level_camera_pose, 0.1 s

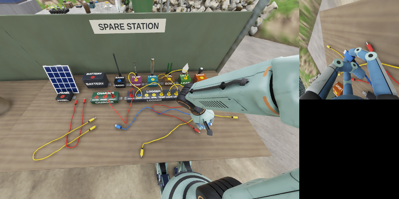R 296 484 200, 61 79 -7, -71 58 41, 21, tips 0 28 103, 13 0 144, -14 0 145. Base. Head -3 54. Camera 581, 0 81 58, 100 0 0
R574621300561579493429558541021t500500500i500500500m500500500 B500500500 E500500

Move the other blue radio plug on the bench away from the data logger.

R569623289555581479437556553006i480498490m521498490 E500499
